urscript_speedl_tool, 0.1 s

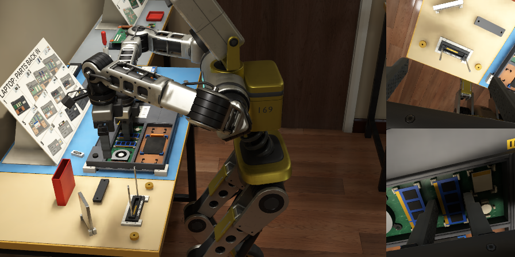R -255 1012 1518, 0 100 0, 12 0 99, 36. L -245 783 1145, 0 100 0, -6 0 100, 110. Base. Camera 1054, -2 55 83, 100 3 0

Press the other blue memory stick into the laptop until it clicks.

speedl(in_tool([0.000, 0.003, -0.054, 0.00, 0.00, 0.00]), a=5) # right
rq_move(172) # right
speedl(in_tool([0.000, 0.000, 0.000, 0.00, 0.00, 0.00]), a=5) # left
rq_move(0) # left
set_base([0.000, 0.000, 0.00])
